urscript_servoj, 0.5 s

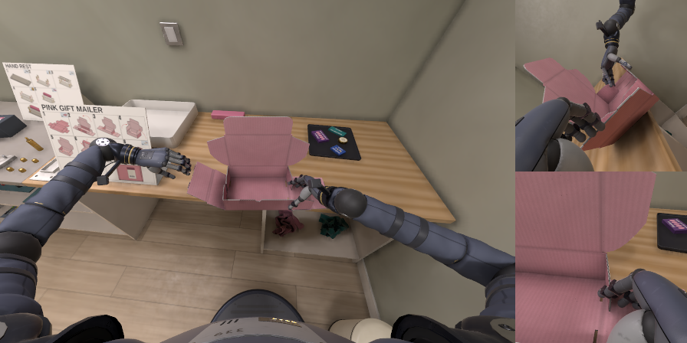R joints 30 56 -56 125 24 -49 92, 481 -126 850, 12 58 -81, 99 -17 2, 92, tips 15 -7 124, 22 95 127, 3 106 124, -12 97 121, -27 98 106. L joints 42 54 -38 72 127 -82 -96, 535 285 899, 15 -48 -87, 10 88 -47, 64, tips 15 -7 125, 21 -86 125, 4 -87 125, -13 -87 122, -28 -89 109. Torso joints 665. Base. Head 0 49. Camera 128 0 1374, 66 0 -75, 0 -100 0
servoj([0.5297, 0.9826, -0.9760, 2.1838, 0.4118, -0.8582, 1.6077]) # right
rq_move(10) # right
set_thumb([0.015, -0.007, 0.124]) # right
set_index([0.022, 0.095, 0.127]) # right
set_middle([0.003, 0.106, 0.124]) # right
set_ring([-0.012, 0.097, 0.121]) # right
set_little([-0.027, 0.098, 0.106]) # right
servoj([0.7367, 0.9338, -0.6591, 1.2600, 2.2208, -1.4270, -1.6774]) # left
rq_move(85) # left
set_thumb([0.015, -0.007, 0.125]) # left
set_index([0.021, -0.086, 0.125]) # left
set_middle([0.004, -0.087, 0.125]) # left
set_ring([-0.013, -0.087, 0.122]) # left
set_little([-0.028, -0.089, 0.109]) # left
set_torso([0.665])
set_base([0.000, 0.000, 0.0000])
set_head([-0.0015, 0.8488])

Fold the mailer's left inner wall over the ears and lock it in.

servoj([0.5337, 0.9806, -0.9797, 2.1729, 0.4253, -0.8523, 1.5990]) # right
rq_move(16) # right
set_thumb([0.015, -0.005, 0.125]) # right
set_index([0.021, 0.100, 0.126]) # right
set_middle([0.004, 0.101, 0.125]) # right
set_ring([-0.012, 0.097, 0.122]) # right
servoj([0.6798, 0.8097, -0.6629, 1.1655, 2.3108, -1.4296, -1.7945]) # left
rq_move(86) # left
set_thumb([0.015, -0.008, 0.124]) # left
set_index([0.021, -0.087, 0.125]) # left
set_middle([0.004, -0.086, 0.125]) # left
set_ring([-0.013, -0.088, 0.122]) # left
set_little([-0.027, -0.089, 0.109]) # left
set_base([0.000, 0.000, -0.0005])
